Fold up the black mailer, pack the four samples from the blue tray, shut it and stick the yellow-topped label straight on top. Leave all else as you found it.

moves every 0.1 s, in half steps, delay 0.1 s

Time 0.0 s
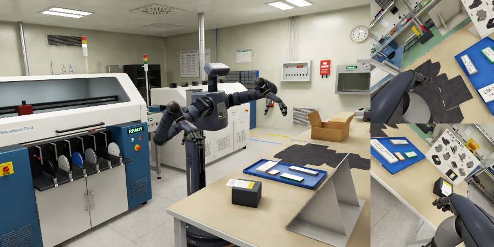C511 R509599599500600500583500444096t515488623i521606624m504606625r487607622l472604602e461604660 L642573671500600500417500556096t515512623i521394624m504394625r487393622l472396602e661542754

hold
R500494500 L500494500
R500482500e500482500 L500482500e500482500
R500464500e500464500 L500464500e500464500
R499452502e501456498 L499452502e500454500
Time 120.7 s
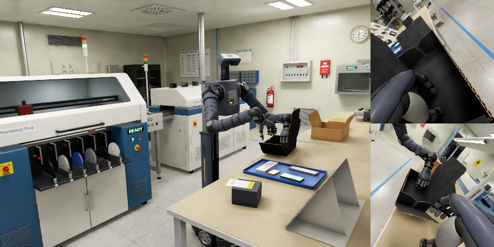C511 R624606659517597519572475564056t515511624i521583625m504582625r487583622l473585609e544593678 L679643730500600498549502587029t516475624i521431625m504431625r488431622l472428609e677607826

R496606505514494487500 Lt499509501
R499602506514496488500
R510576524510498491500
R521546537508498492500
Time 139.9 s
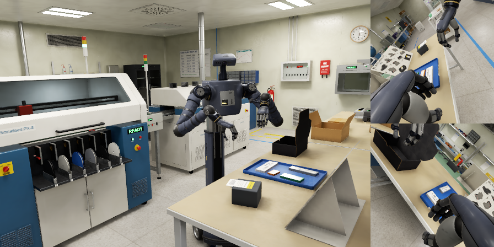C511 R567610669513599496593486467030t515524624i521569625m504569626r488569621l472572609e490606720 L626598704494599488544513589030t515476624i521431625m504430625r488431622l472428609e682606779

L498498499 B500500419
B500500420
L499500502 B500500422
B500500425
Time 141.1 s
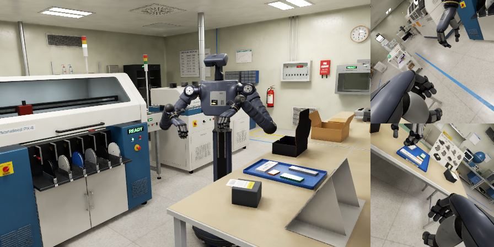C511 R494610695509599489558486420030t515524624i521569625m504569626r488569621l472572609e459606783 L563598691488599493586513549030t515476624i521431625m504430625r488431622l472428609e650606719

B500500485
R503498499 L504500500 B500500493
B504500499
B515500501
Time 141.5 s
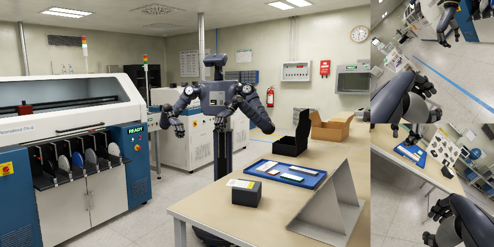C511 R491610698508599488555486418030t515524624i521569625m504569626r488569621l472572609e459606789 L559598691488599494588513545030t515476624i521431625m504430625r488431622l472428609e646606715

R500502496 B527500500
B538500500
B548500500
B555500499
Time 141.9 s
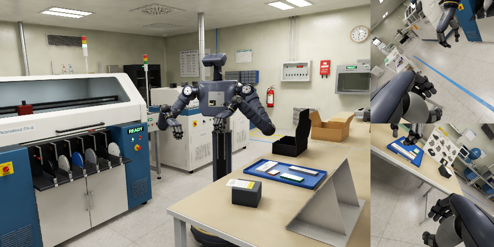C511 R487610685508599488555486418030t515524624i521569625m504569626r488569621l472572609e456606778 L555598679488599494588514545030t515476624i521431625m504430625r488431622l472428609e643606705

B560500499
B563500499
B563500500
B561500500
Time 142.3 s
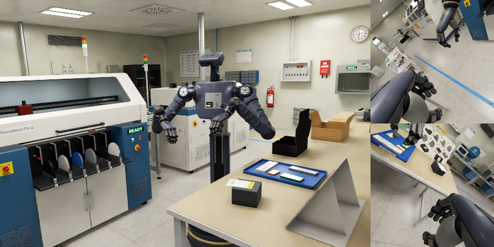C511 R478610659508599488555486418030t515524624i521569625m504569626r488569621l472572609e447606753 L546598653488599494588514545030t515476624i521431625m504430625r488431622l472428609e634606680

B556500500
B549500499
B540500499
B530500500
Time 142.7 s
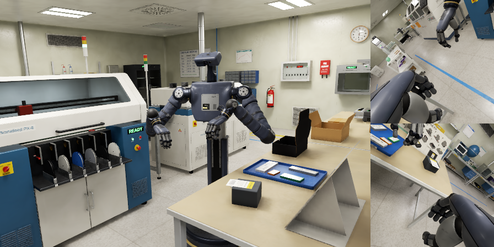C511 R471610637508599489555486417030t515524624i521569625m504569626r488569621l472572609e440606730 L539599630488599494588513545030t515476624i521431625m504430625r488431622l472428609e627606656

B518500500
B506500501
B500500505
B499500512
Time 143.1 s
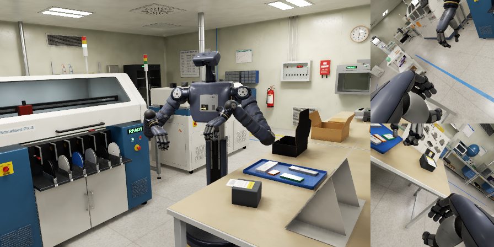C511 R469610630508599489555486418030t515524624i521569625m504569626r488569621l472572609e437606722 L537599624488599494588513545030t515476624i521431625m504430625r488431622l472428609e624606648

B499500521
B500500528
B500500535
R503500499 B500500541
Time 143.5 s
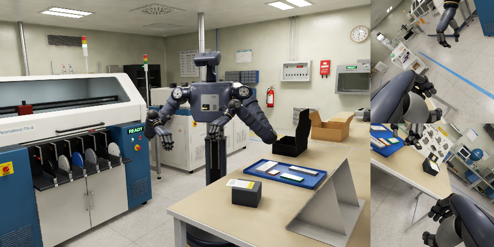C511 R476610625509599489560486421030t515524624i521569625m504569626r488569621l472572609e438606715 L544598624488599493585513551030t515476624i521431625m504430625r488431622l472428609e629606652

L503498503 B500500547
B500500553
B500500559
B500500564
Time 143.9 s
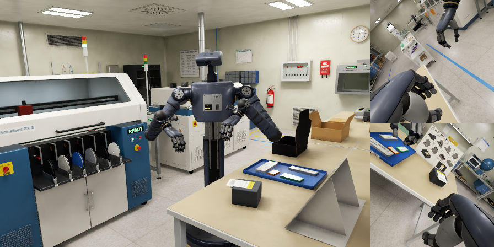C511 R493610616510599491571486431030t515524624i521569625m504569626r488569621l472572609e442606699 L561598624490599491576513563030t515476624i521431625m504430625r488431622l472428609e639605664

B500500568
R502498501 L502500501 B500500572
B500500576
B500500579
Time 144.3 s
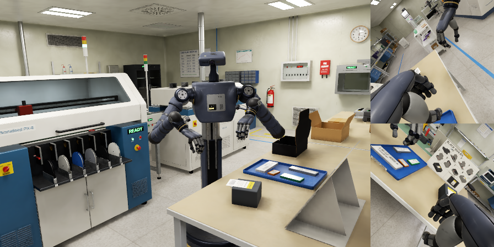C511 R520610606512599493584486448030t515524624i521569625m504569626r488569621l472572609e451606677 L584598629492599489561513578030t515476624i521431625m504430625r488431622l472428609e652605684

R502500501 B500500580
B500500581
B500500582
B500500583
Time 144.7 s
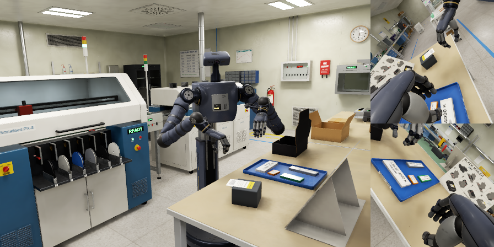C511 R552610602513599496595486471030t515524624i521569625m504569626r488569621l472572609e467606655 L609598640495599488540513591030t515476624i521431625m504430625r488431622l472428609e660605710

B500500582
B500500581
B500500578
B500500576
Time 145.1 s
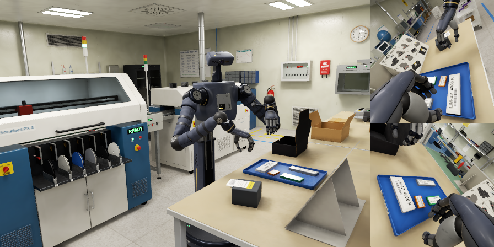C511 R585610607514599500599486495030t515524624i521569625m504569626r488569621l472572609e490606636 L630598658498599487516513598030t515476624i521431625m504430625r488431622l472428609e663605738

B500500572
B500500568
B500500563
R498500499 B500500559
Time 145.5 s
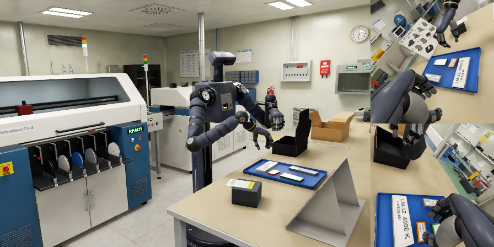C511 R611610617514599503598486517030t515524624i521569625m504569626r488569621l472572609e513606625 L644598676501599486494514599030t515476624i521431625m504430625r488431622l472428609e658605763

B500500553
B500500547
B500500540
R498500499 B500500534
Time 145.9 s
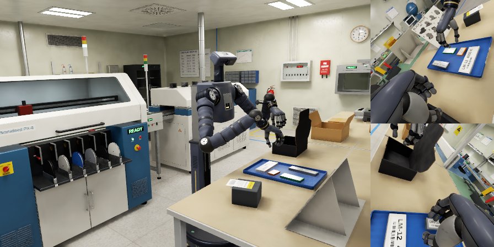C511 R628610628513599505594486532030t515524624i521569625m504569626r488569621l472572609e531606620 L652598692503599487479514597030t515476624i521431625m504430625r488431622l472428609e652605781

L499500497 B500500527
B500500519
B500500511
R497500497
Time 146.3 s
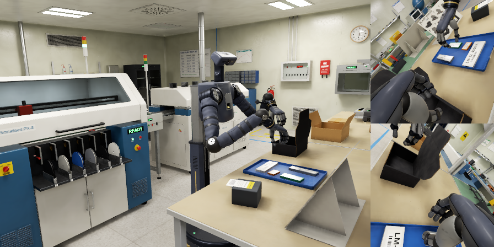C511 R636610634513599506591486539030t515524624i521569625m504569626r488569621l472572609e540606619 L655598699504599487472514595030t515476624i521431625m504430625r488431622l472428609e647606789

L498498499
hold
hold
hold
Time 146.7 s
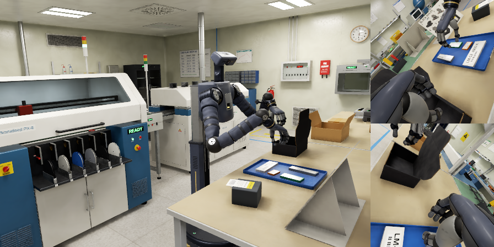C511 R636610634513599506591486539030t515524624i521569625m504569626r488569621l472572609e541606619 L655598700504599487471513595030t515476624i521431625m504430625r488431622l472428609e647605789

R504518456498490504500t500495501i500505501m500505500r500506500l500505500
R506536409495480507500t500486501i500514501m500514500r500513500l501512500
R508542390494478508500t500480500i500520500m500520499r500516501l500518499
R507544392494478508500r500515500l500514499
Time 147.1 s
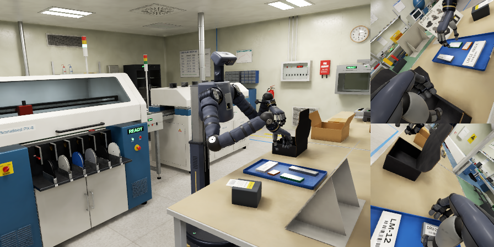C511 R637615621509600505587490548049t515515625i521579626m504579626r488579622l473581609e541603616 L655598700504599487472514595030t515476624i521431625m504430625r488431622l472428609e647605789

R508542395494476508500m500507500
R507540397494476508500
R507540397493478506500
R507540403493480506500
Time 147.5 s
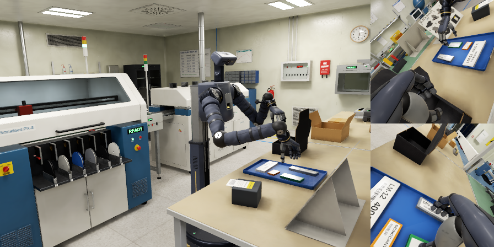C511 R638625597502600502578497563072t515503624i521591625m504590626r488591622l472592608e550596610 L655598700504599487472514595030t515476624i521431625m504430625r488431622l472428609e647605789

R504524441496486505500
R500508480
R498500499
hold
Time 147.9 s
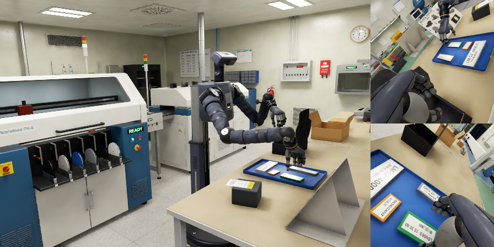C511 R639629587499600500572500569072t515503624i521591625m504590626r488591622l472592608e558590608 L655598699504599487472513595030t515476624i521431625m504430625r488431622l472428609e647605789

hold
hold
R501502498
hold
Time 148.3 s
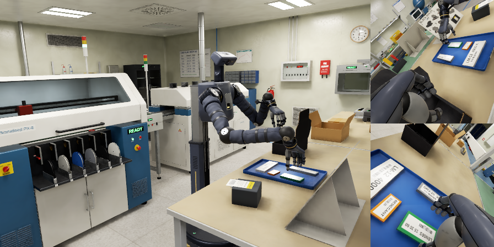C511 R639629587499600500572501569072t515503624i521591625m504590626r488591622l472592608e558590608 L655598699504599487472513595030t515476624i521431625m504430625r488431622l472428609e647605789

R502500501
hold
hold
hold
R500526500
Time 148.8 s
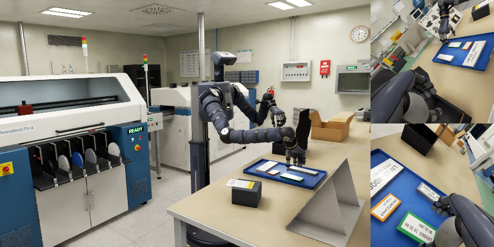C511 R639629586499600500572501569072t515503624i521591625m504590626r488591622l472592608e558590608 L655598700504599487472513595030t515476624i521431625m504430625r488431622l472428609e647605789

R497550501
R497554501500502500500
R500544500
R500536500
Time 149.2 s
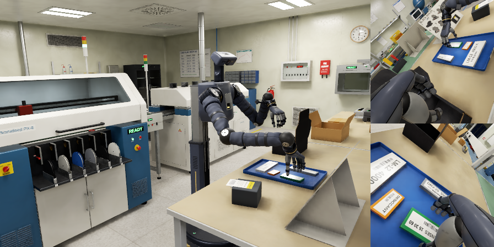C511 R639637587499600500573501569072t515503624i521591625m504590626r488591622l472592608e559593610 L655598700504599487472513595030t515476624i521431625m504430625r488431622l472428609e647605789

R500528500
R500516500
hold
Rm500501500
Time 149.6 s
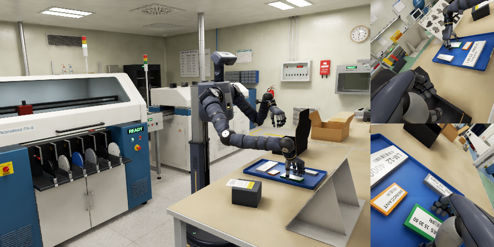C511 R639643587500600500573500569072t515503624i521591625m504589625r488591622l472592608e559594611 L655598700504599487472514595030t515476624i521431625m504430625r488431622l472428609e647605789

hold
Rt500506500i500495500m500496500r500496500l500494501
Rm500495500r500495500l500492501
Rt500506500i500495500r500495500l500493501
R498504499t500505500i500495500m500495500r500495500l500495500
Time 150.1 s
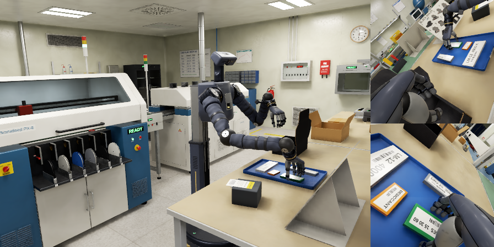C511 R639643587500600500573500569065t515507624i521587625m504588625r488587621l473586609e559594611 L655598700504599487472514595030t515476624i521431625m504430625r488431622l472428609e647605789

Rt500505500i500495500m500495500r500495500l500495500
Rt500504500i500495500r500495500l500496500
Rt500504500i500495500m500496500r500495500l500495500
Rt500504500i500495500m500496500r500495500l500495500
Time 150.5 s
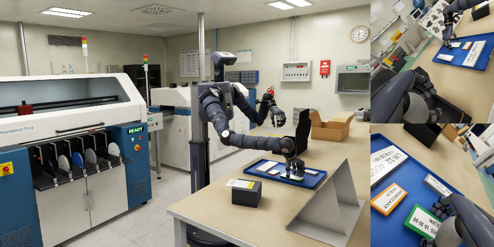C511 R639643587500600500573500569056t515512624i521584625m504582625r488581622l473580609e559594611 L655598700504599487472514595030t515476624i521431625m504430625r488431622l472428609e647605789

Rt500504500i500495500m500496500r500495500l500496500
Rt500499500i500495500m500496500r499500500l500495500
Ri500495500m500496500r500501500l500495500
Ri500495500m500501500l500495500
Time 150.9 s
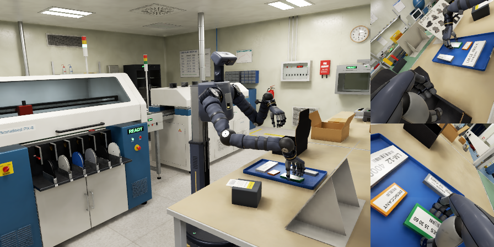C511 R639643587500600500573500569051t515513624i521581625m504578625r487577622l473574609e559594611 L655598700504599487472514595030t515476624i521431625m504430625r488431622l472428609e647605789

Rt500501500l500495500
Ri500495500l500495500
Ri500499500l500495500
Rt500508500i500497500m500498500r500499500l500509500
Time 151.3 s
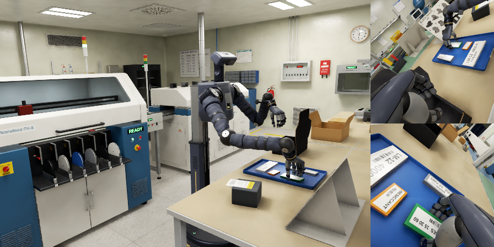C511 R639643587500600500573500569051t515512624i521579625m504579625r488578622l473567609e559594611 L655598700504599487472514595030t515476624i521431625m504430625r488431622l472428609e647605789

Rt501514499i500494500m500496500r500498500l500510500
Rt501518497i500490499m500495499
R498500499r500497500
R498482499t500517497i500488498m500493499l500499500
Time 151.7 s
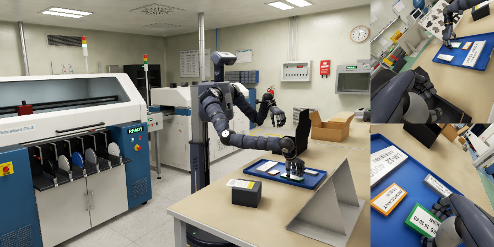C511 R639643587500600500573500568048t516516624i521579626m504578625r488578622l473575609e559594611 L655598700504599487472514595030t515476624i521431625m504430625r488431622l472428609e647605789

R498458499
R500442500r500497499
R500444500
R500466500
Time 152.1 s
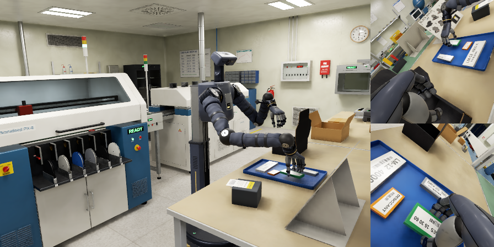C511 R639636586500600500573501569047t515516624i521578625m504578625r487577622l473574609e558592610 L655598699504599487472513595030t515476624i521431625m504430625r488431622l472428609e647605789

hold
R502500501
R500500500
hold
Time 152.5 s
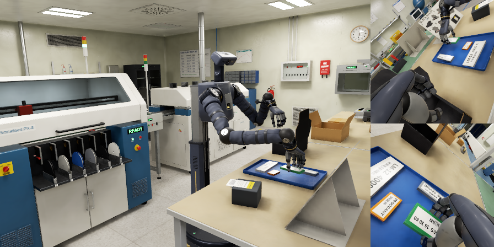C511 R639631586499600500573501568047t515516624i521578625m504577625r487577621l473574609e558591609 L655598699504599487472513595030t515476624i521431625m504430625r488431622l472428609e647605789

hold
R500498500
R498498499
hold
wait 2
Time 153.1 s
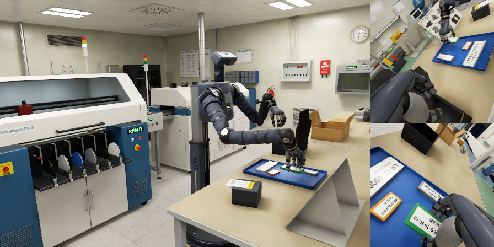C511 R638631586499600500573501568047t515516624i521578625m504577625r487577621l473574609e558591609 L655598699504599487472513595030t515476624i521431625m504430625r488431622l472428609e647605789

R489500530500528500500
R477500560499556502500
R467500573499568502500
R466498575500572500500e407544534
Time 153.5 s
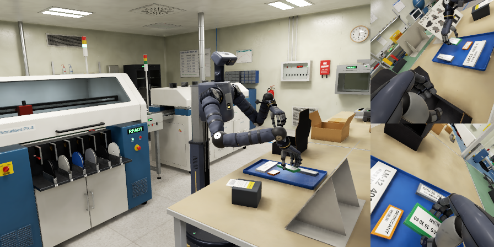C511 R635631595498600499589502546047t515516624i521578625m504577625r487577621l473574609e548596611 L655598699504599487472513595030t515476624i521431625m504430625r488431622l472428609e647605789

R470500576501572498500e424542541
R472500577501572498500e441542547
R472498577500572500500t499518497e461544555
R470498576500572500500e482548564
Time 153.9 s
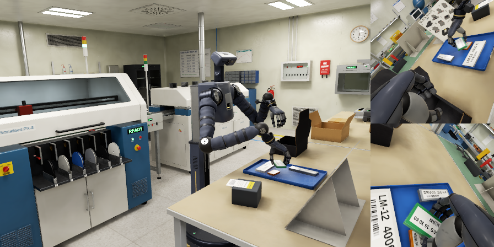C511 R628631611499600500600501493047t515516624i521578625m504577625r487577621l473574609e530606619 L655598699504599487472513595030t515476624i521431625m504430625r488431622l472428609e647606789

R470500576500572500500e499552574
R471502574502572501500
R478516558501558503500
R486536538499536502500
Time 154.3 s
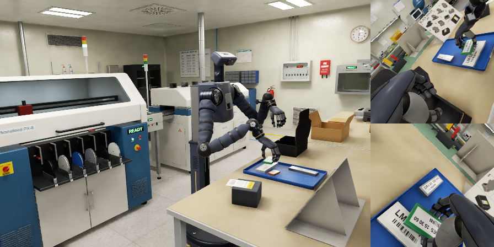C511 R622632627500600501582500442047t515516624i521578625m504577625r487577621l473574609e528617635 L655598700504599487472513595030t515476624i521431625m504430625r488431622l472428609e647606789

R494542519499518502500
R498536506
R500522500
hold
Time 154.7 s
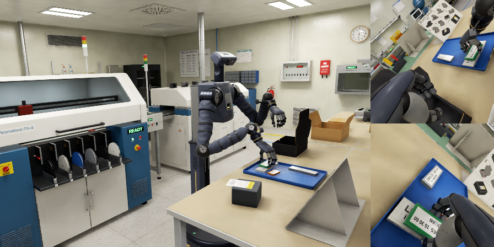C511 R620640631499600500574501433047t515516624i521578625m504577625r487577621l473574609e527621644 L655598699504599487472513595030t515476624i521431625m504430625r488431622l472428609e647606789

hold
Rt499515498i500491499m501495499r501498500
Rt500506500i500496500m500498500r500499500
Rt500499500i500501500m500501500r500501500l500501500
Rt500499500i500502500m500502500r500502500l500502500
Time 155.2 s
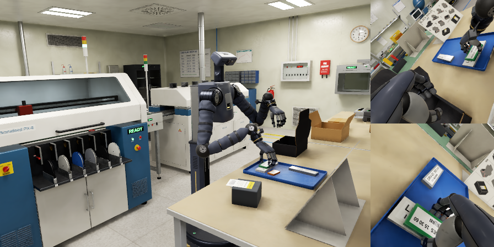C511 R620640630499600500574501433048t515515624i521577625m504577625r488577621l473574609e527621644 L655598700504599487472514595030t515476624i521431625m504430625r488431622l472428609e647606789

Rt500498500i500504500m500504500r500504500l500504500
Rt500497500i500504500m500504500r500504500l500505500
Rt500493500i500507500m500507500r500508500l500511500
hold
